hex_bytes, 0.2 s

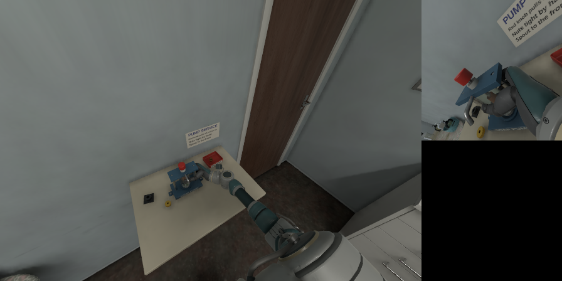R -136 618 440, -94 14 -30, -30 0 95, 49, tips 15 11 124, 21 75 126, 4 76 125, -13 75 121, -28 88 110. Base. Camera 1620, 0 66 76, 100 0 0

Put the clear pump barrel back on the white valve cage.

7DB7F07EE800800800A4C800800800800800800800800800800800800800800800800800800
